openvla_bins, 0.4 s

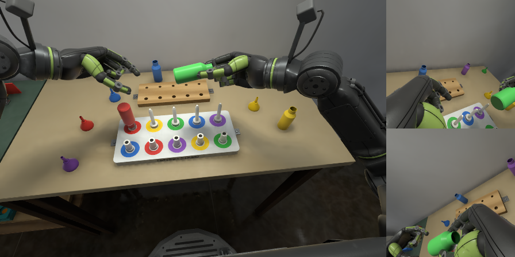R 20 -129 414, -98 19 4, -8 -56 82, 16, tips 15 25 124, 15 68 126, 7 45 63, -10 43 56, -22 42 51. L -146 -113 433, 81 45 38, -8 73 -68, 36, tips 15 -11 124, 15 -82 125, 6 -43 74, -10 -40 66, -21 -39 59. Base. Camera 485, 0 -60 -80

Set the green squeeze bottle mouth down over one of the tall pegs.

93 122 125 121 109 146 4 128 128 128 128 128 128 128 128 128 128 128 128 128 128 128 138 123 118 108 152 78 97 128 128 128 128 128 128 128 128 128 128 128 128 128 128 128 128 128 128
